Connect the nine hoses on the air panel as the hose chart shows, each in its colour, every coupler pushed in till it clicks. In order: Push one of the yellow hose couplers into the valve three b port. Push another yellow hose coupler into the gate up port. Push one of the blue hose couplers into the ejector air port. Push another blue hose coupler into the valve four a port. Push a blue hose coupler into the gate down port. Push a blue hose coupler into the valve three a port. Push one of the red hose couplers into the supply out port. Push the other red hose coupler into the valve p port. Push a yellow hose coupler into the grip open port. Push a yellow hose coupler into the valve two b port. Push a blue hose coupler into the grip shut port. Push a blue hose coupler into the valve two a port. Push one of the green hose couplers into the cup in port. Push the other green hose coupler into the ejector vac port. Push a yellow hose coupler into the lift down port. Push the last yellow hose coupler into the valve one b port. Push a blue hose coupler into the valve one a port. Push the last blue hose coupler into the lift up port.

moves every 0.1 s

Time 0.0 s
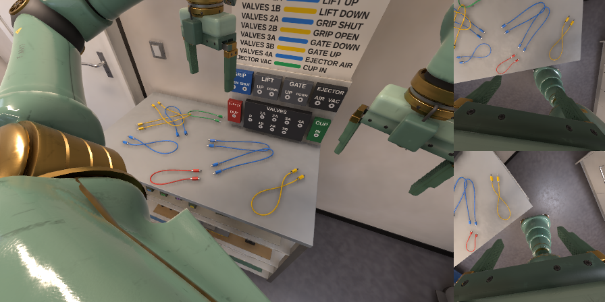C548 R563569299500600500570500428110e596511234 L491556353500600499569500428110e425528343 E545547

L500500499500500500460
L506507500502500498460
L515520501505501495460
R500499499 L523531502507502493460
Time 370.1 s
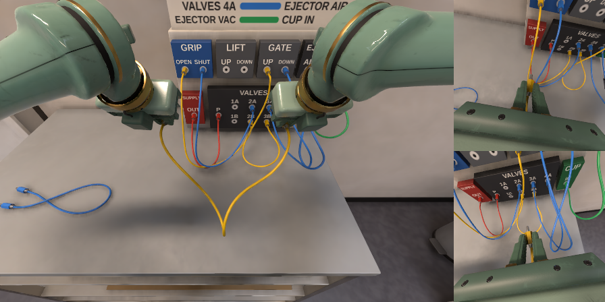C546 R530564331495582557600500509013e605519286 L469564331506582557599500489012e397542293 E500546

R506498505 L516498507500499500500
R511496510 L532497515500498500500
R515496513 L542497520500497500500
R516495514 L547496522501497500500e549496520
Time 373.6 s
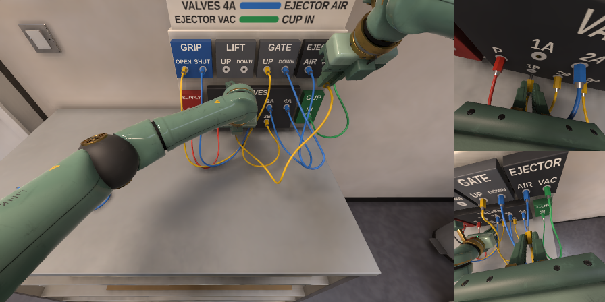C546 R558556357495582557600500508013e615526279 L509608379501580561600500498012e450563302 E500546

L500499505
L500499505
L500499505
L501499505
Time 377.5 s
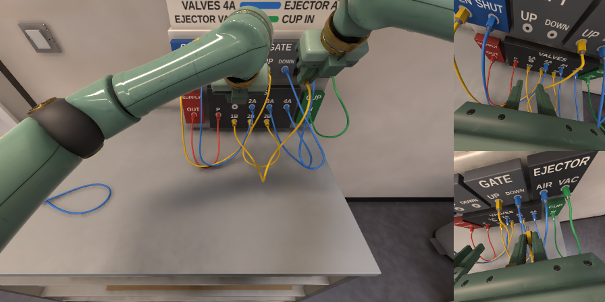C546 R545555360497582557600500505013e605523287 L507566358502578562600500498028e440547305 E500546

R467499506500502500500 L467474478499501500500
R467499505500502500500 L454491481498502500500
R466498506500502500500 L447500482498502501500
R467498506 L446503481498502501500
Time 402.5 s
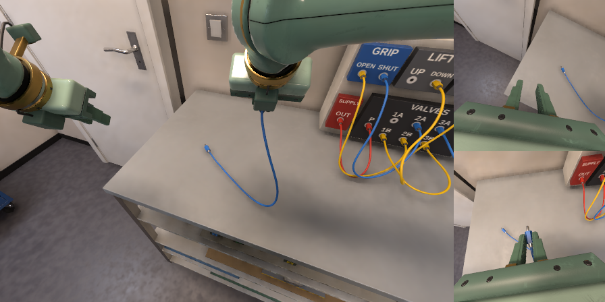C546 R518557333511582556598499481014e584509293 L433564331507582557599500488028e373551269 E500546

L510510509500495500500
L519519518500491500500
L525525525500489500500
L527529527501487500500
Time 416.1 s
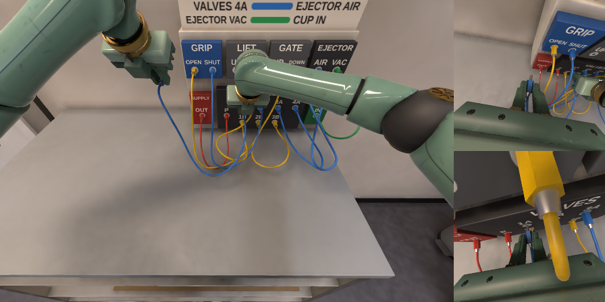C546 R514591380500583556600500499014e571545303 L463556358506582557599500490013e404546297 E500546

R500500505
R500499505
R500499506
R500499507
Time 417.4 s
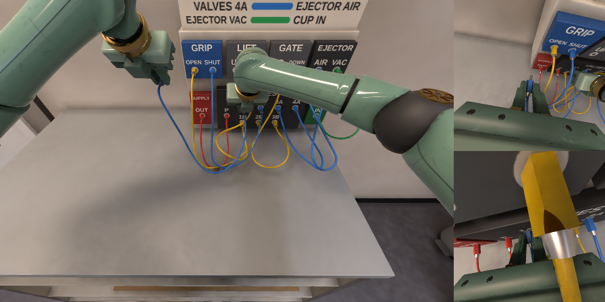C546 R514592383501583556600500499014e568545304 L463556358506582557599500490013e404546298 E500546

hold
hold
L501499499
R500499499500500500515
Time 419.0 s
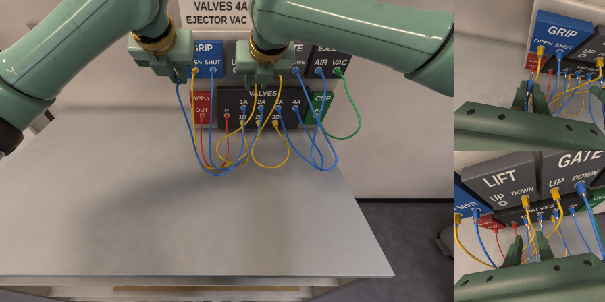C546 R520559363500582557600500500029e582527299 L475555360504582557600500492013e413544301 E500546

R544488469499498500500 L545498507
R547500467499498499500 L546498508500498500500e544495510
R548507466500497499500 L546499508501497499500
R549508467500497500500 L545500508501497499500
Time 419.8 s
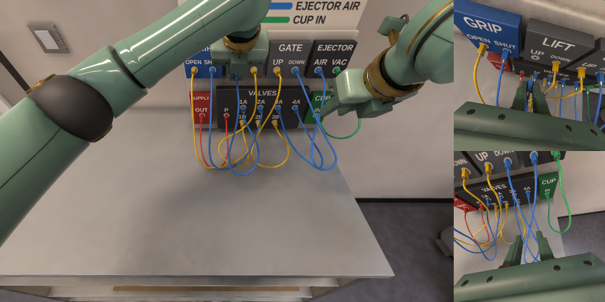C546 R559562336496582558600500508029e622532272 L508559370501582557600500498013e447540305 E500546

R529505480499498500500 L502508523
R524504483 L500505520
R514502490 L500502512
hold
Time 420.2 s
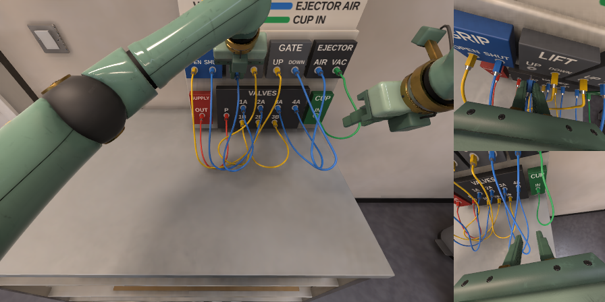C546 R567564330495582557600500509029e630535260 L508561377501582557600500498013e452540304 E500546

hold
hold
hold
hold
L499500500500499500500
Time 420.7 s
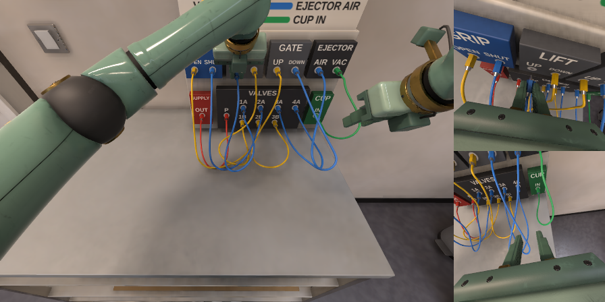C546 R567564330495582557600500509029e630535260 L508561377501582557600500498013e452540304 E500546

hold
R499500499
hold
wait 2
L500498501500501500500
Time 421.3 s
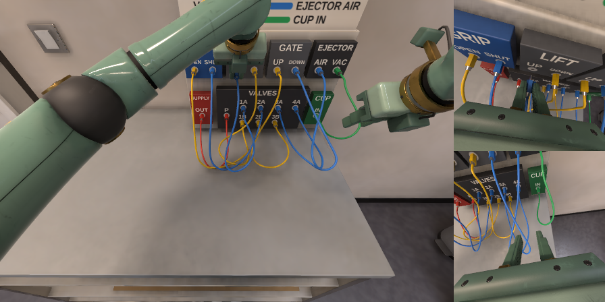C546 R567564330495582557600500509029e630535260 L508561377501582557600500498013e453540304 E500546

L500498504
L500498505
L500499505501501500500
L500499505
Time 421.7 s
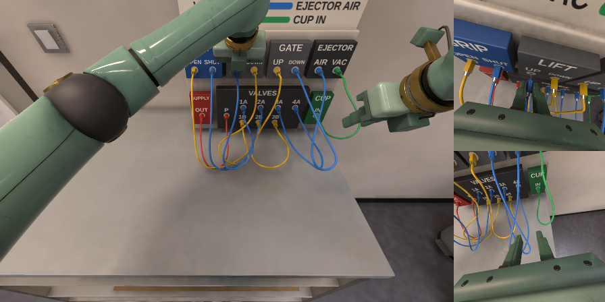C546 R567564330495582557600500509029e630535260 L508561379502582558600500497013e454539304 E500546

L500500505
L500499505
L500499505
L501499506
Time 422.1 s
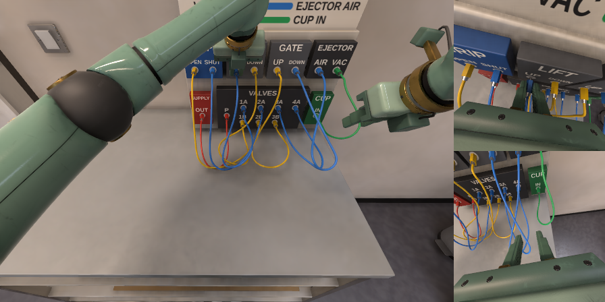C546 R567564330495582557600500509029e630535260 L508561382501582557600500497013e456538304 E500546

L501499506
L500499507
L500499508
hold
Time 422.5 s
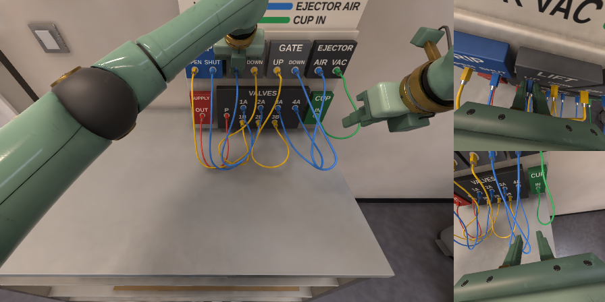C546 R567564330495582557600500509029e630535261 L508561383501582557600500497013e458537303 E500546

hold
L500499503
L500499501
L500499500
hold
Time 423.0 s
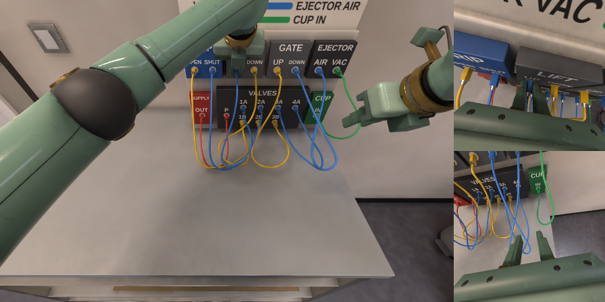C546 R567564330495582557600500509029e630535260 L508561383501582557600500497013e458537303 E500546

hold
L500499499500500500500
hold
hold
hold
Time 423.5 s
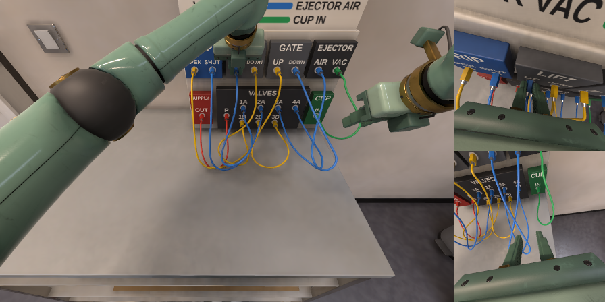C546 R567564330495582557600500509029e630535260 L508561383501582557600500497013e457537303 E500546

L500499499500500500515
hold
hold
hold
L499497498
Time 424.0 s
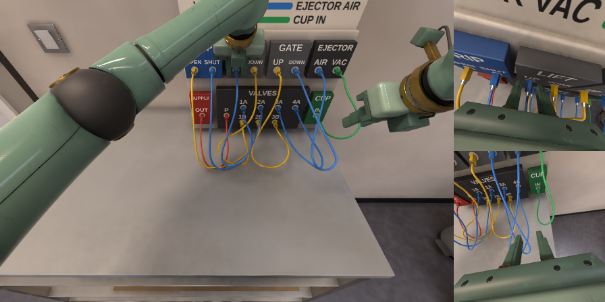C546 R567564330495582557600500509029e630535260 L508561383501582557600500497028e457537303 E500546

L497486490
L493476480
L484474471
L474480466500501500500
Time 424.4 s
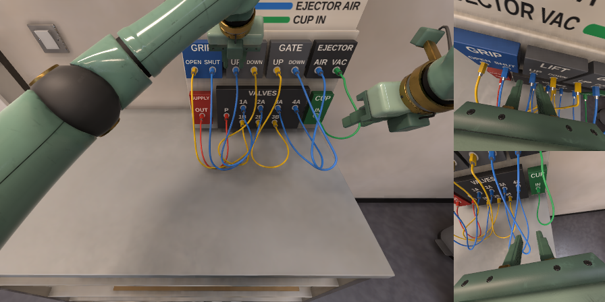C546 R567564330495582557600500509029e630535260 L505553375502582558600500497028e450537305 E500546

L464492467
L459503469499501500500e446509499
L457509470499502500500
L457510471
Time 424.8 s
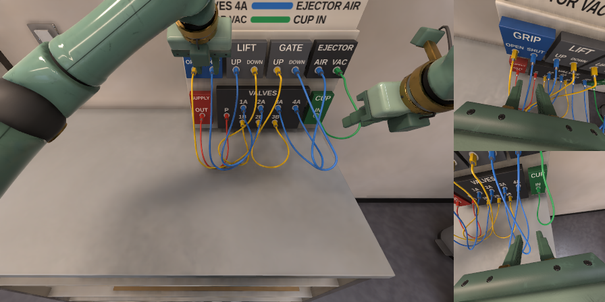C546 R567564330495582557600500509029e630535260 L488552361504581559600500494028e426541305 E500546

L457511471498501500500
R500499499 L457512471498501501500
L456511470498501501500
L456511470499501500500e455511476
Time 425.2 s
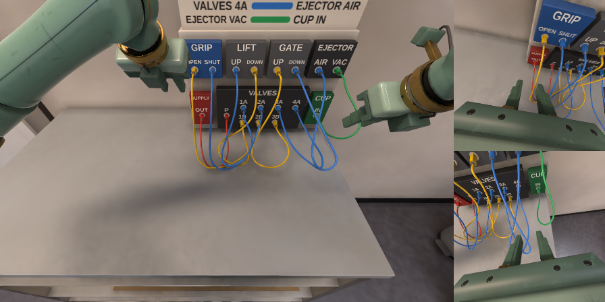C546 R567564330495582557600500509029e630535260 L469557349505581558600500492028e404544298 E500546

L457511471499501500500
L458512472498502500500
L462511474
L465509477499501501500
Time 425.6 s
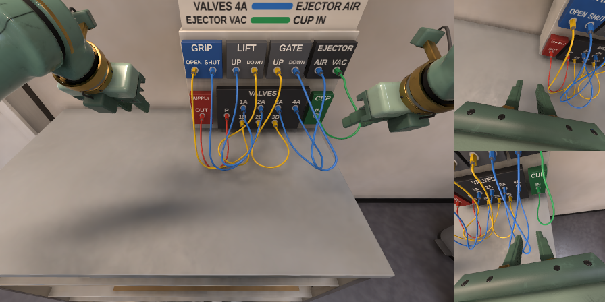C546 R567564330495582557600500509029e630535260 L451562337507582558599499490028e386549285 E500546

L470507480
L476506483e480506476
L487503491
L496501497
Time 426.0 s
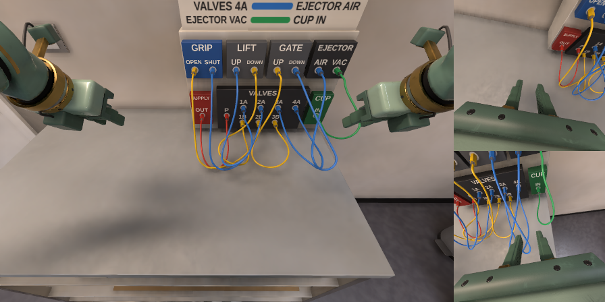C546 R567564330495582557600500509029e630535260 L441564331506582557599500489028e377551275 E500546

L500500500
L500500500500500500500
hold
hold
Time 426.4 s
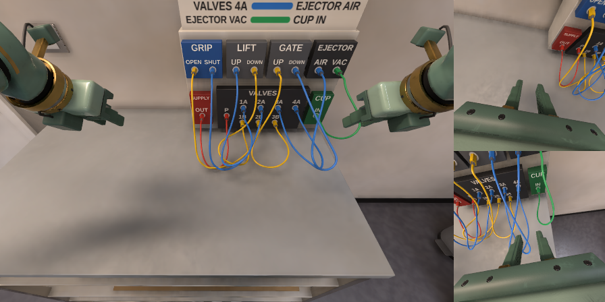C546 R567564330495582557600500509029e630535260 L441564331506582557599500489028e377552275 E500546

hold
hold
L499499500
hold
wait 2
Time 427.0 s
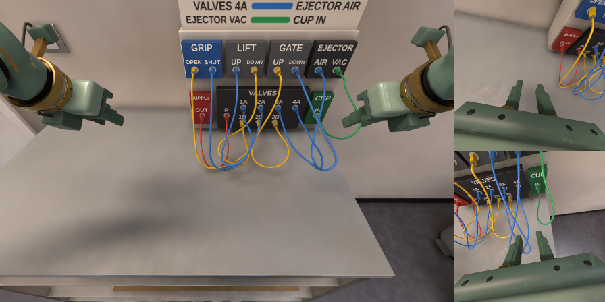C546 R567564330495582557600500509029e630535260 L440564331506582557599500489028e377551275 E500546

hold
hold
hold
hold
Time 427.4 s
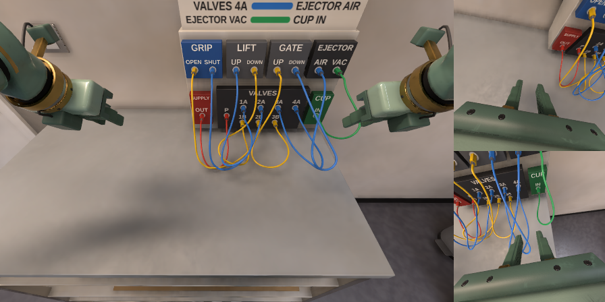C546 R567564330495582557600500509029e630535260 L440564331506582557599500489028e377551275 E500546

hold
hold
hold
hold
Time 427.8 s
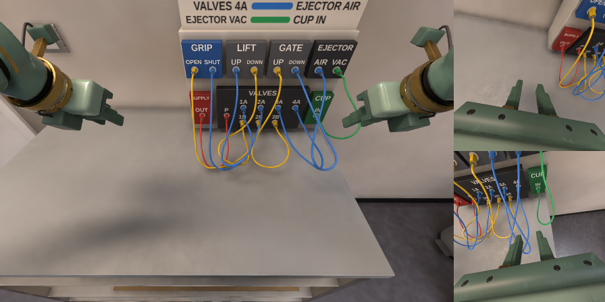C546 R567564330495582557600500509029e630535260 L440564331506582557599500489028e377551275 E500546

done
